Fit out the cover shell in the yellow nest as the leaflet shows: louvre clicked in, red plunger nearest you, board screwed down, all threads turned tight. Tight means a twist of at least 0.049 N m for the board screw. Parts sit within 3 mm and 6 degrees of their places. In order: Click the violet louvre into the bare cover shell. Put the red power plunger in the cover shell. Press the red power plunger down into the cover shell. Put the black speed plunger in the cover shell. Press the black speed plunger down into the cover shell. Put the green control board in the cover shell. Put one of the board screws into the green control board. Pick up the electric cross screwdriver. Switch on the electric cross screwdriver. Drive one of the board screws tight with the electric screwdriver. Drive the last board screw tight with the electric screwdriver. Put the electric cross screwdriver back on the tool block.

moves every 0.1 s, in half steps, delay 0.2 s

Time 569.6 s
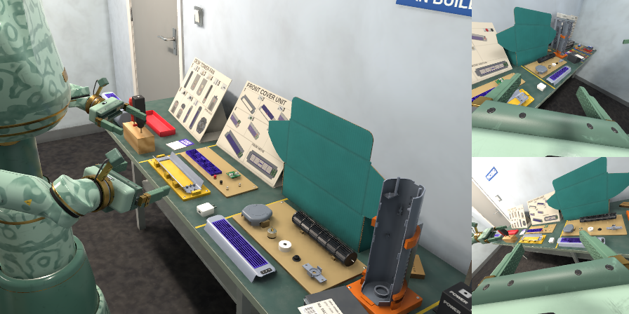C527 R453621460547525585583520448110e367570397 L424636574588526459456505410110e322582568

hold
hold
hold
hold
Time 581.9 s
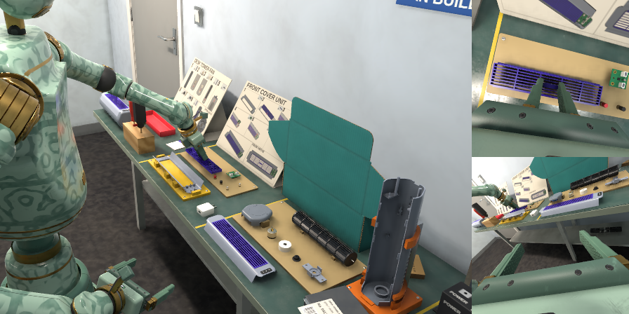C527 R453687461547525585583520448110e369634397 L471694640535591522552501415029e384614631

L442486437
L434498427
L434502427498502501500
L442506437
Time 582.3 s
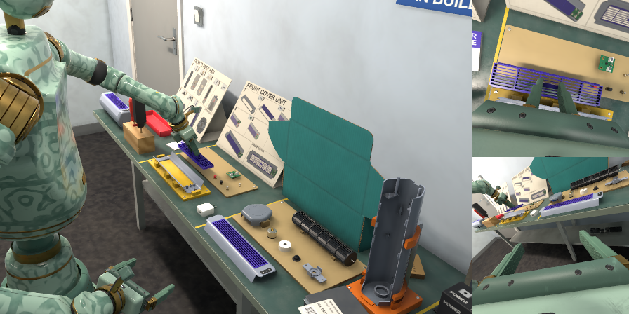C527 R453687461547525585583520448110e369634397 L461688629535591522552501415029e375611635

L452510450
L472518468
L487524487
L496518498
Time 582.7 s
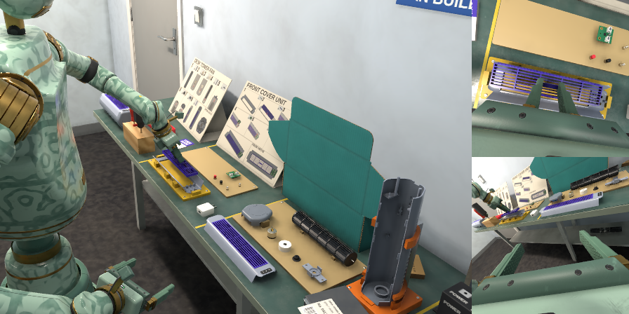C527 R453687461547525585583520448110e369634397 L449689617535591521551500414029e370611635

hold
hold
hold
hold
hold
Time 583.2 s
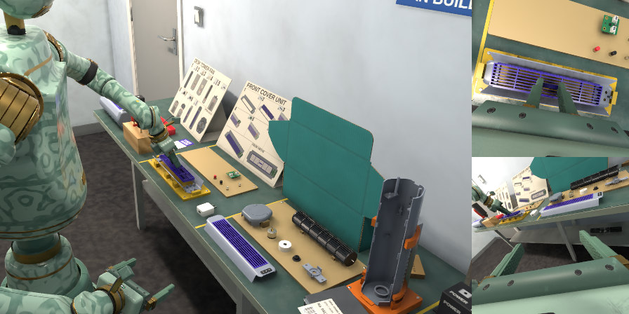C527 R453687461547525585583520448110e369634397 L448692616535591521551500414029e370612635

hold
L500508500
L500516500
L499518498
L499514498
L500512500
L500512500
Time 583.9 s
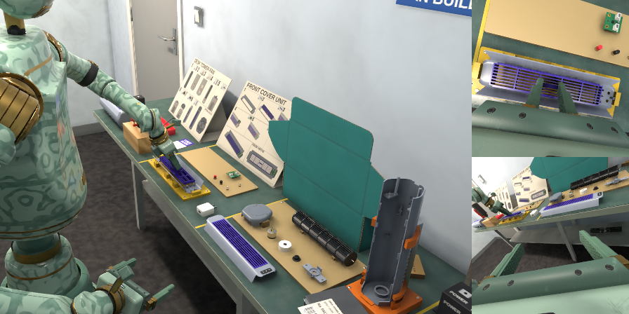C527 R453687461547525585583520448110e369634397 L448695616535591521551500414029e371614634

hold
hold
hold
L497508499
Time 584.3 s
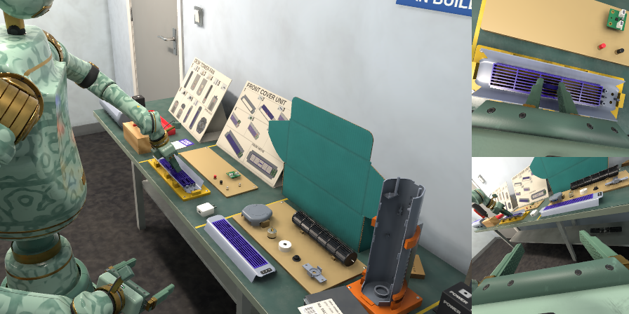C527 R453687461547525585583520448110e369634397 L448697616535591522551500414029e371615633

L497514499
L497520499
L497524499
hold
hold
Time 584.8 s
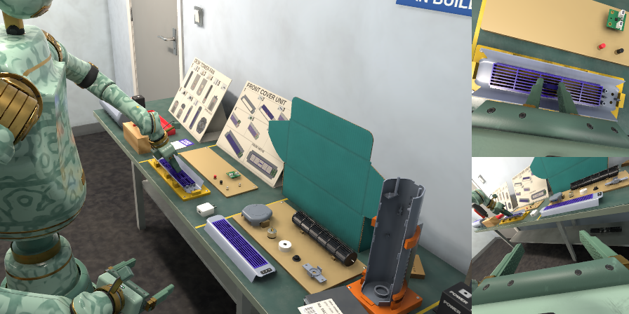C527 R453687461547525585583520448110e369634397 L448697616536591522551500414029e371615633

L499514498
L499506498
L499500498
L499494498
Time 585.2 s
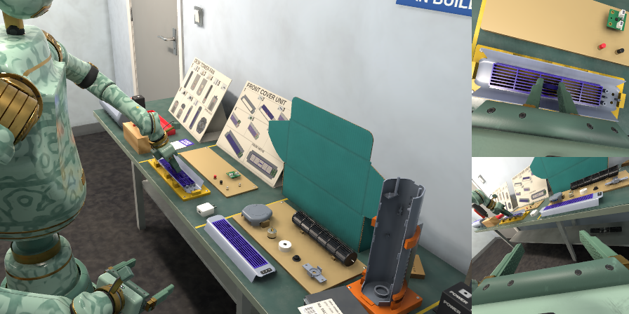C527 R453687461547525585583520448110e369634397 L448697616536591522551500414029e371615633

L499492498
L500494500
hold
hold
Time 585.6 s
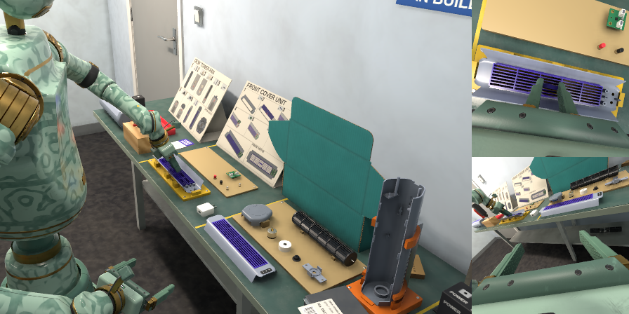C527 R453687461547525585583520448110e369634397 L448696616535591522551501414029e371614634

hold
L500502500
L500506500
hold
L499500498500500500513
hold
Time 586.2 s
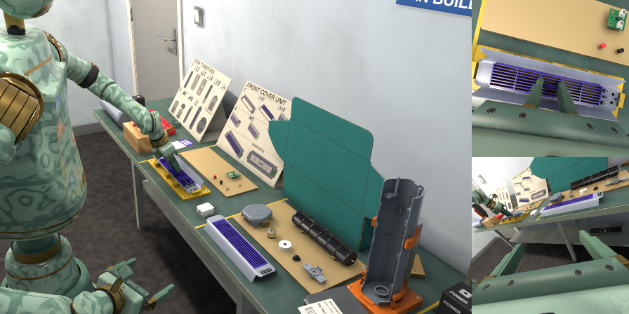C527 R453687461547525585583520448110e369634397 L448697616535591521551500414029e371615633

hold
hold
hold
hold
L500486500
